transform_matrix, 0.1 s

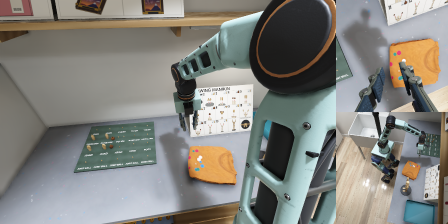R 489 67 1026, 14 -15 -98, 9 -98 17, 34. Base. Head 3 39. Camera 6 140 1493, 78 4 -63, 5 -100 0
matrix: 0.986 0.092 0.138 0.489 0.113 -0.982 -0.152 0.067 0.122 0.166 -0.979 1.026; gripper: 0.034
base: 0.000 0.000 0.000
head: 0.050 0.680

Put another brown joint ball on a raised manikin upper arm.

matrix: 0.966 0.224 0.129 0.494 0.238 -0.965 -0.110 0.119 0.099 0.137 -0.986 1.008
head: 0.052 0.680
